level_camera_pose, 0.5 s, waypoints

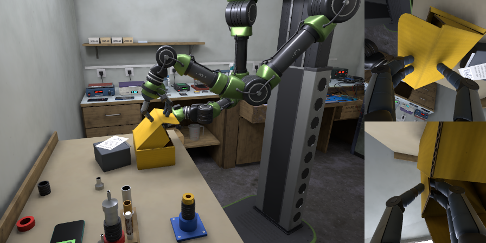R -126 373 1029, -89 19 -43, 46 23 -86, 0, tips 0 -9 146, 12 9 146, -12 5 144. L -93 303 913, 11 95 31, -87 24 -44, 45, tips 0 32 145, 12 -30 147, -12 -30 147. Base. Camera 485, 0 34 94, 100 0 0
R468593507411519457546523414000t500500500i500500500m500500500 L477576478511595531413524456045t500500500i500500500m500500500 B500500500

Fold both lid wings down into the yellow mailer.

R468593507411519457546524415014t500491500i500509501m500509501 L477576478511595531414524456045
